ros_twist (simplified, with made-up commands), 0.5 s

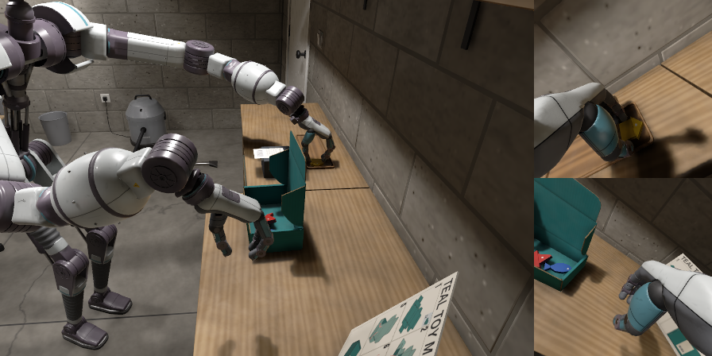R 907 -394 1030, 2 -1 -100, 94 34 1, 35, tips 22 30 153, 30 86 154, 5 85 154. L 974 343 891, -1 -1 -100, -94 -35 2, 45, tips 20 -23 153, 30 -87 154, 6 -90 154. Base. Camera 1114 -966 1568, -22 83 -51, 97 26 1

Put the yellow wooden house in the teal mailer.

right_twist: {linear: {x: 0.000, y: 0.000, z: 0.000}, angular: {x: 0.00, y: 0.00, z: 0.00}}
right_gripper: {position: 0.035}
right_thumb: {thumb_x: 0.000, thumb_y: 0.000, thumb_z: 0.000}
right_index: {index_x: 0.000, index_y: 0.000, index_z: 0.000}
right_middle: {middle_x: 0.000, middle_y: 0.000, middle_z: 0.000}
left_twist: {linear: {x: 0.004, y: 0.001, z: 0.001}, angular: {x: 0.00, y: 0.00, z: 0.00}}
left_gripper: {position: 0.045}
left_thumb: {thumb_x: -0.001, thumb_y: 0.019, thumb_z: 0.004}
left_index: {index_x: 0.000, index_y: -0.014, index_z: 0.003}
left_middle: {middle_x: 0.000, middle_y: -0.003, middle_z: 0.002}
cmd_vel: {linear: {x: 0.000, y: 0.000}, angular: {z: 0.000}}
